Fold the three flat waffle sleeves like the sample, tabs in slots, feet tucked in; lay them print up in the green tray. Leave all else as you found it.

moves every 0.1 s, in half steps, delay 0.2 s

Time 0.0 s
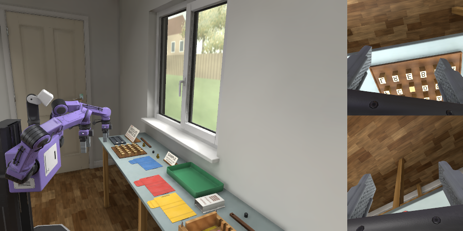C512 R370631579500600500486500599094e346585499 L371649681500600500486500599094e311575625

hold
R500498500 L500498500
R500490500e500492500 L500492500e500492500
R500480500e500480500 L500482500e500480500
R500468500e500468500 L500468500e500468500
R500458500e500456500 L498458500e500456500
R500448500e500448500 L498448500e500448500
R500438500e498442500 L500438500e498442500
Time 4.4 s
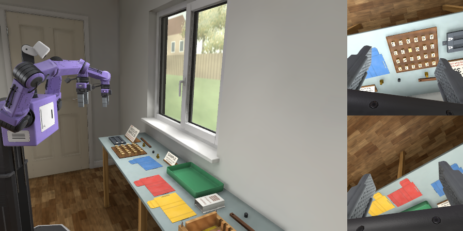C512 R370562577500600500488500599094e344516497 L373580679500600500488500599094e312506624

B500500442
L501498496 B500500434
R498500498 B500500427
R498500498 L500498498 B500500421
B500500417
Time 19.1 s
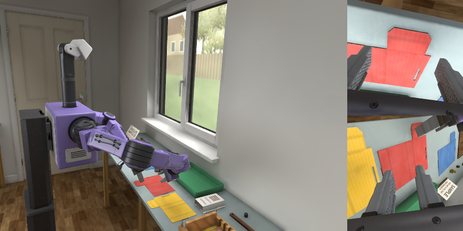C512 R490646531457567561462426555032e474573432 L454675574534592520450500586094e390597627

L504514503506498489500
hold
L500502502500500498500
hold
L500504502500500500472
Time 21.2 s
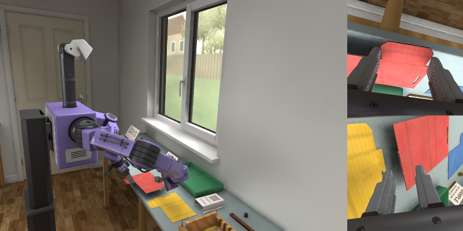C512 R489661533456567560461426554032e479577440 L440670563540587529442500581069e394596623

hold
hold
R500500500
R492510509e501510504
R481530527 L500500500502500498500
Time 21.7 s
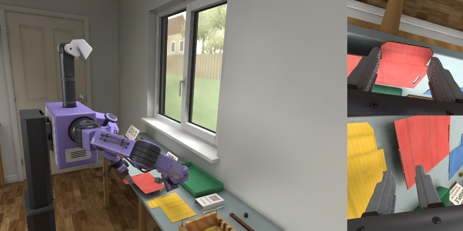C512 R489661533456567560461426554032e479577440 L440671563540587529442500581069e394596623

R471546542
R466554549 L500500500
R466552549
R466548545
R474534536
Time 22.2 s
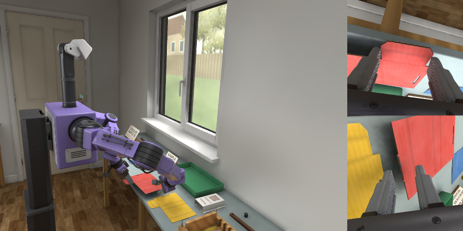C512 R484669540456567560461426554032e481581446 L440671563541586530442500581069e395596623

R482514525
R490494515500502498500
R495482507498502498500
R497480504491502492468
R498484502478500484500
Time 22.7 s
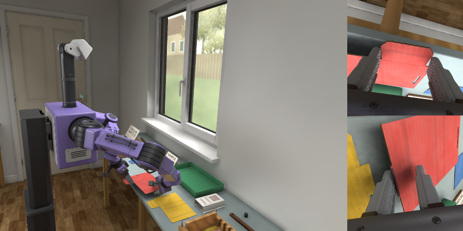C512 R481672545457567560461426555032e483582451 L440671563541586530442499581069e395596623

R495490503467500476500 L500502500
R498500502460498471500 L498508502
R497506504458498471500e519420580 L500510502
R499510504458498471500 L500514502
R500510502458500469500 L502514500
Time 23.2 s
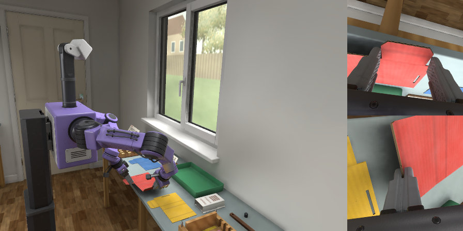C512 R480671546468583546452444568002e486570458 L440671563540586530442499581070e395596623

R500510502456500469500 L502516500
R500510502456500469500 L500516500
R499510504456500469500 L500516500
R499512504456500469500 L498514500
R499512504456498469500 L500514500
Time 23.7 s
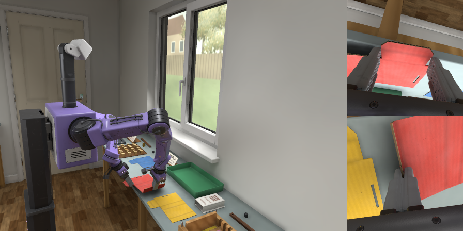C512 R480673547486597520444476579002e485553485 L440675563541586530442499581070e394598622

R499512504458500469500e437474638 L498514500
R497512504458500469500 L498516500
R497512506458500469500 L498516500
R497512506458500469500 L498516500
R497512506458500469500 L498514500
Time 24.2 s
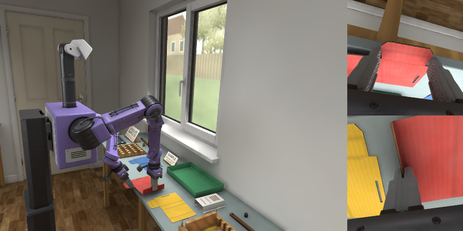C512 R479675547507599491442511581002e473547512 L440678563541586530441499581070e394600621

R497508506458500469500
R492480511458500471500e442524568
R482436523458500471500e459508540
R471406542458502473500e470502525
R456402562458502473500e469520531
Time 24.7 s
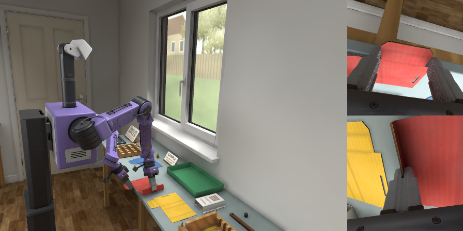C512 R478674549527589463448546572002e460551529 L440679564541586530441499581070e394600621

R446422572463504476500e472544536 L501500496498502500500
R443452576474504484500e480560533
R448476569485504492500e492564523
R459494556e497558516
R467492543e503542507
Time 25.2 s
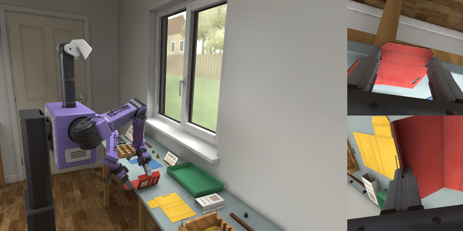C512 R469659562541573445457569559002e454558535 L440679564541586530442499581070e394601621

R475476532e506520501
R479464527e511508496
R481460527e511506494
R484470522e509512497
R490482513e511518498
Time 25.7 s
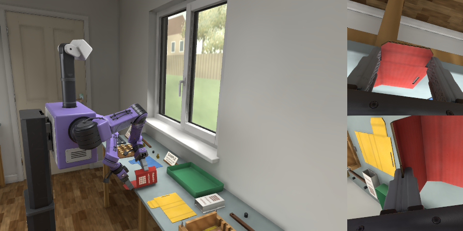C512 R464655569541572444458569559002e455563536 L440679563541586529442500581070e394601621

R508500485e522510487
R534514451e544500469
R545520436e551496460
R537516449
R519510473500502500540
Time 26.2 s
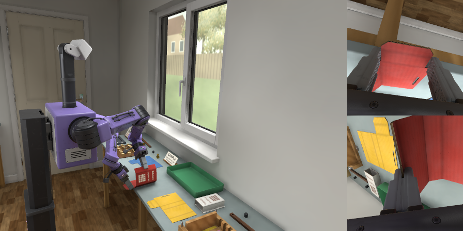C512 R467655565541572444458569559002e461564532 L440679563541586529442500581070e394601621

R506504491498502500540
R498502498498502500540
R498500500500500500540
R500500500500500500535
hold
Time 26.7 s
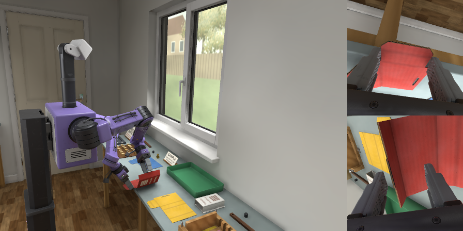C512 R469656562540572443458569559082e463564530 L440679563541586530442500581069e394601621

R500500500
hold
hold
hold
R503462494513500508500
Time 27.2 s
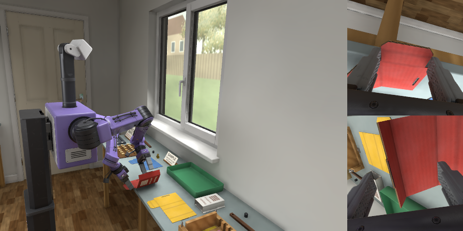C512 R469656562540572443458569559091e463564530 L440679563541586530442500581069e394601621

R511430484525500518500e557430420
R531416456538502526500e588416366
R548434427544502531500e601434324
R564476405544500531500e599472299
R569514400544500531500e587514289
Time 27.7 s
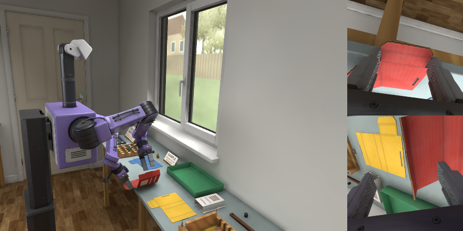C512 R472646557531584456451554569091e474553514 L440679563541586529442500581069e394601621

R559552412544500531500e566552302
R543576434544500531500e544572329
R527596458544500529500e525582360
R511602484542500529500e512584401
R479582529535500524500e506568462
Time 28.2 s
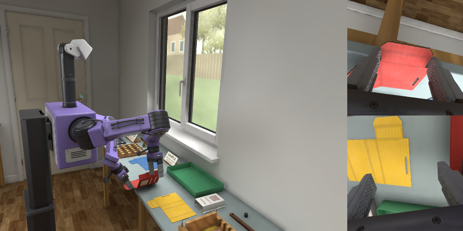C512 R483654541511598484443519580091e487561477 L440679563541586530442500581069e394601621

R448552573527500519500e504548523
R429522602526500516500e504534551
R424508607525500518500e502526551 Le496500499
R425512603529502521500e499532544
R427524600529500521500e496544548
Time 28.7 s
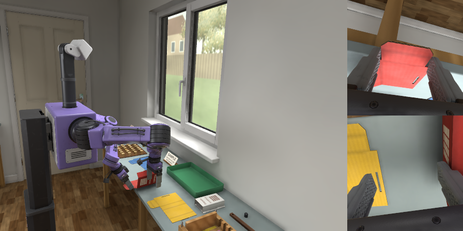C512 R475665553497600505442494581091e488571477 L440679564540586530441499581070e394600621

R434540593520500513500e492546563
R442548586e487542579
R442530582513500508500e488536563
R445504576520500513500e493528531
R461486554522502516500 L500498500
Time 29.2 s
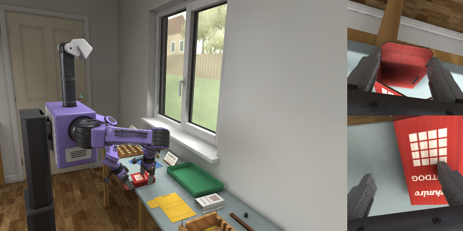C512 R462672571487598517443479580091e487579489 L440680563541586530441500581069e393601621

R482490525
R506516489496500497500
R521534469482500487500
R523536469480500485500
R515524480
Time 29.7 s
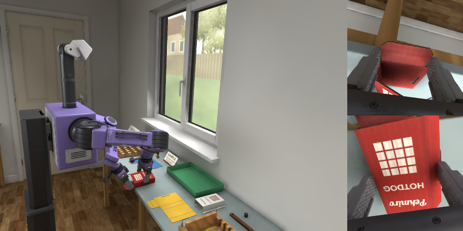C512 R459673576484596523445472578091e486581491 L440679563541586530442500581069e393601621

hold
hold
R502500498498500498500
R500500500498500498485
R500500500
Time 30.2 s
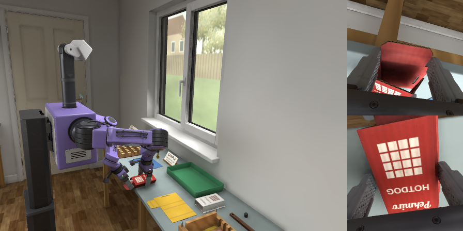C512 R461676573488598518444479580091e486580493 L440679563541586529442500581069e393601621

hold
hold
R500500502
R492498511493500495500e492502527
R487496520484500489500
R484500524476500484500
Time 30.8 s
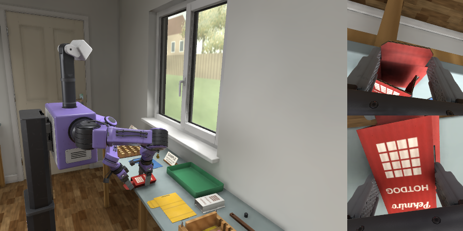C512 R461675573489598517443480580077e486580494 L440679563541586530442499581069e394601621

R487504520477500482500
R492510513480500485500
R495512507485500490500
R498516502
R498522502496500497500
